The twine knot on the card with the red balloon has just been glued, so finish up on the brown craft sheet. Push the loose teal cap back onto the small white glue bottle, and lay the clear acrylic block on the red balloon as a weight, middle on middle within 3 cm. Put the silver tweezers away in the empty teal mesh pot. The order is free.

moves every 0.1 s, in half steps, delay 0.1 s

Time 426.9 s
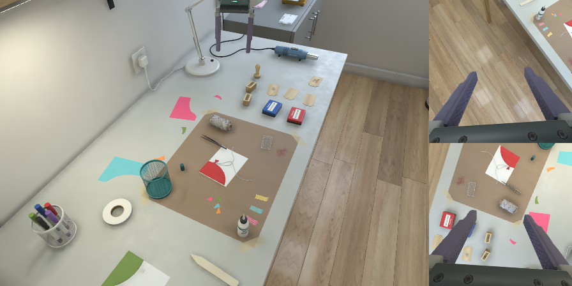C547 R511610450495596472402500519080e493508492 L629589338454585474444495583080e686538401

hold
R500502500 L500502500
R500510500e500510500 L500510500e500510500
R500520500e500520500 L500520500e500520500
R500530500e500528498 L500528500e500530500
R500538500e500538500 L500536500e500538500
R500544500e500546502 L500546500e500544500
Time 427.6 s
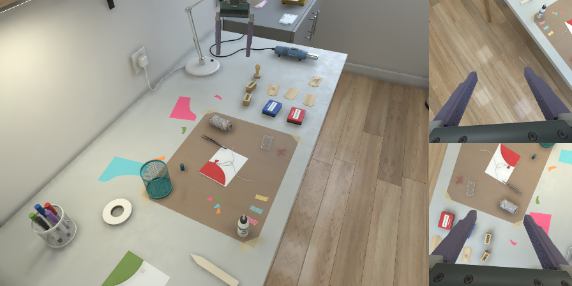C547 R511616450495596472402500519080e493514492 L629596338454585474444495583080e685545401

R500552500e502556506 L500554500e498548500
R500552500e500554504 L500552500e498546500
R500544500e500544500 L500544500e500542500
R500540500e500540500 L500540500e500542500
R500540500e500542500 L500540500e500542500
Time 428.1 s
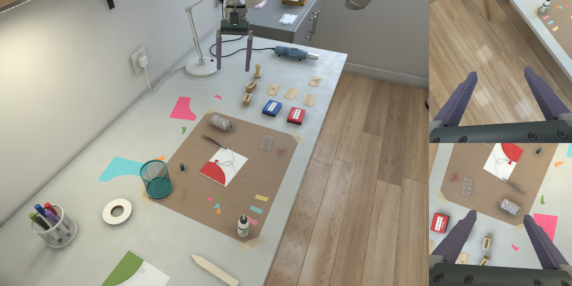C547 R511628450495596472402500519080e493527493 L629608339454585474444495583080e685557402

R500542498e500544500 L500542500e500542500
R500542498e500542498 L500542500e500540500
R500538500e500538498 L500538500e500538500
R500538502e500536500 L500538500e500538500
R500538500e500538500 L500538500e500538500
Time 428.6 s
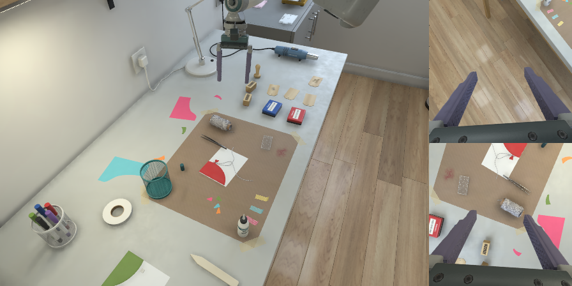C547 R511639450495596472402500519080e493538493 L629619338454585474444495583080e685568402

R500536500e500536500 L500536500e500538500
R500536500e500536500 L500536500e500538500
R500540500e500540500 L500540500e500540500
R500542500e500544500 L500542500e500540500
R500540500e500540500 L500540500e500540500
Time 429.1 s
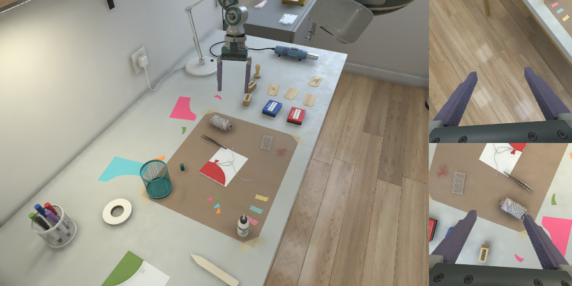C547 R511650450495596472402500519080e493549493 L629630339454585474444495583080e685578402

R500538500e500538500 L500538500e500540500
R500538500e500538500 L500538500e500538500
R500538500e500538500 L500538500e500538500
R500538500e500538500 L500538500e500538500
R500538500e500536498 L500538500e500538500
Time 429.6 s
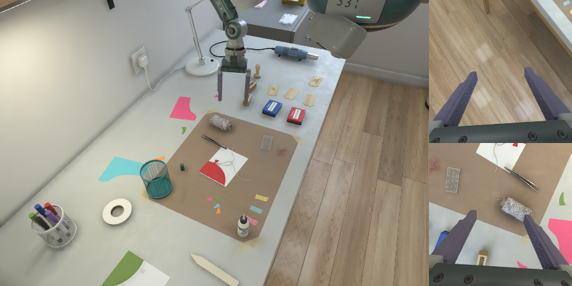C547 R511660450495596472402500519080e493559493 L629640339454585474444495583080e685589402

R500538500e500538500 L500538500e500538500
R500538500e500538500 L500538500e500538500
R500532500e500532498 L500532500e502536498
R500524500e497520492 L500524500e504530498
R500514500 L500514500e502520500
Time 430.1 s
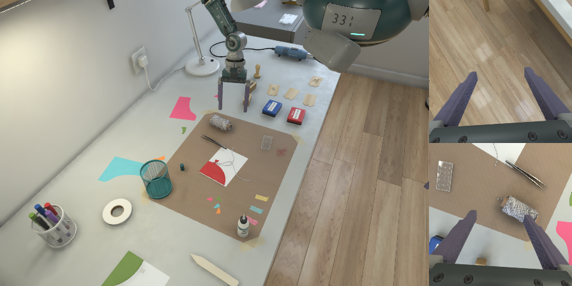C547 R511669450495596472402500519080e493568492 L629649339454585474444495583080e686598401

hold
hold
hold
hold
R485502481498506502490
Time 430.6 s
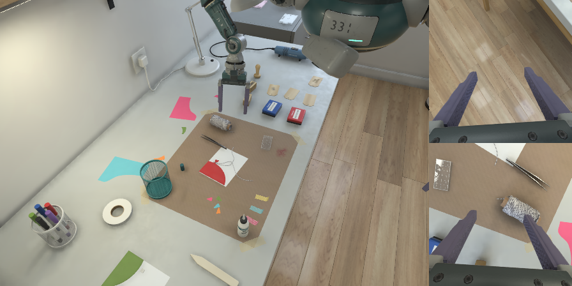C547 R511670450494596472402500519080e493568492 L629650339454585474444495583080e685599401

R469502460496514504479
R454504443494522506500
R443504434493526509469
R437504426491528509500
R434504425489528509473
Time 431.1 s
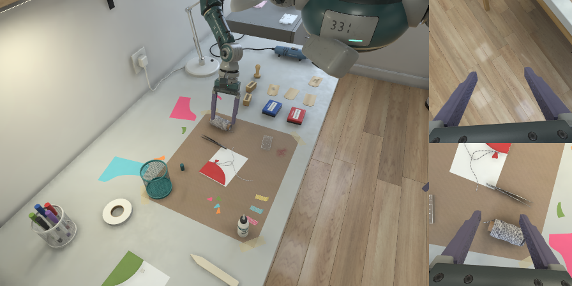C547 R497671433482593468409496541052e496583497 L629650339454585474444495583080e685599401

R436504422486530507500
R436504422486530507489
R436502422487528509500
R436502422485528509500
R436502424485528509500
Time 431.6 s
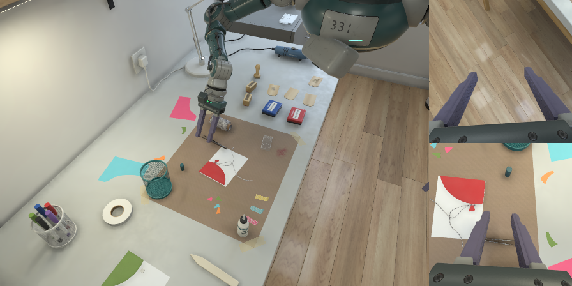C547 R481672414469588464421497562036e502605489 L629650338454585474444495583080e685599401

R439502426485526509500
R447502438486522507500
R458500453490516507500
R476498476494508504500
hold
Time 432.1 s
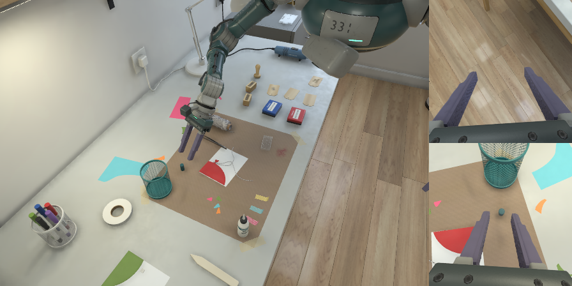C547 R470672400459583462433500574036e505613476 L629650338454585474444495583080e685599401

R498500500
hold
R498504498
R496516498
R492528497
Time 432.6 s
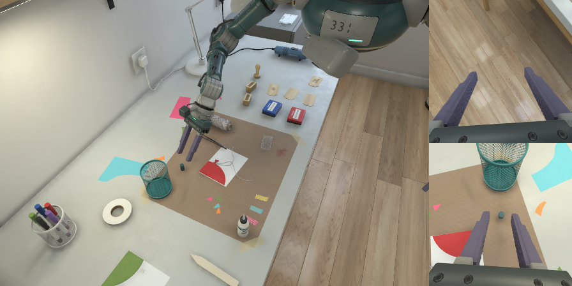C547 R469675400458583462433500574036e505613476 L629650338454585474444495583080e685599401

R490538495
R489540493
R492536495
R494530496500500502464
R494520498
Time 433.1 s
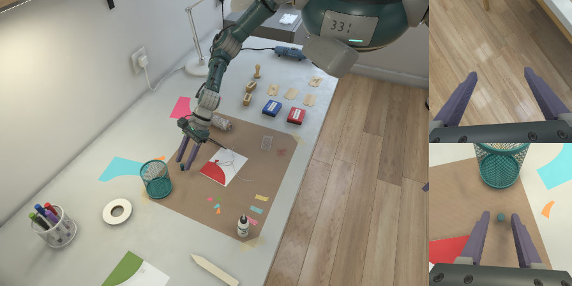C547 R466684399458582462433500574036e508616471 L629650339454585474444495583080e685599401

R496512498
R498506498
hold
hold
hold
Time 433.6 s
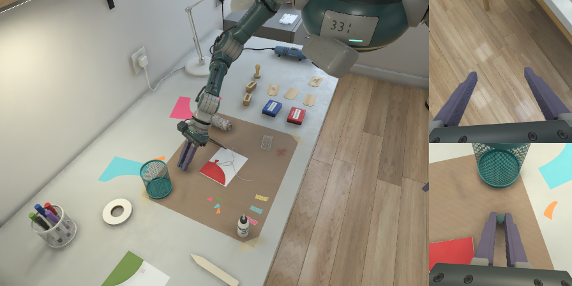C547 R466685398458582462433500574012e508616470 L629650338454585474444495583080e685599401

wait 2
R506478494500498498500
R515454481500496498500
R531442460502488500500e493494490
R548444440502480500500
R559452428502478498500
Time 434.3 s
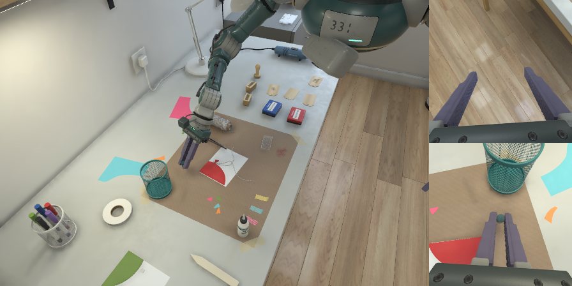C547 R471676392461583460428499570012e507615468 L629650339454585474444495583080e685599401

R563460423502478498500
R566464419500476498500
R568468419500476498500
R568470419500476500500
R566470417498478500500
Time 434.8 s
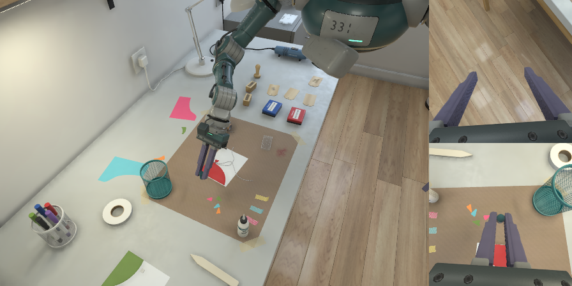C547 R490665369472584453414500551012e510613452 L629650338454585474444495583080e685599401

R566470417498478500500
R566470419498476500500
R566470419498476500500
R563474423498478500500
R554484438498484500500
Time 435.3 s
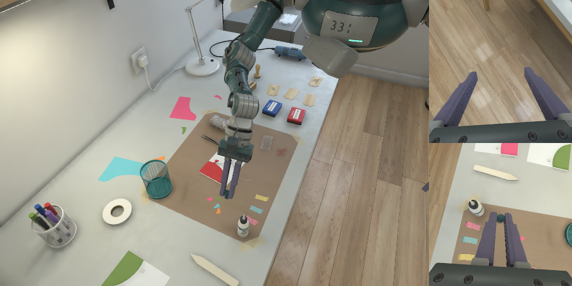C547 R506658349481583448406500534012e518607434 L629650338454585474444495583080e685599401

R539494455498488500500
R520500476
R507500491
hold
hold
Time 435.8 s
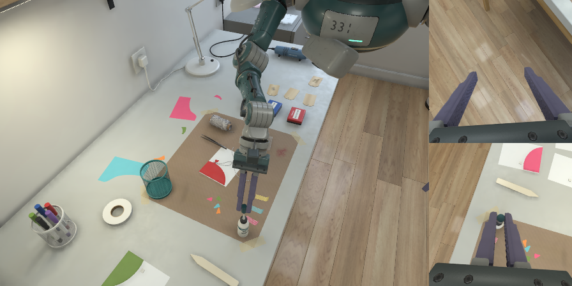C547 R513656341485583446404500527012e522605429 L629650339454585474444495583080e685599401

R500508498
R500518498
R500522498
R500522500
R500520500
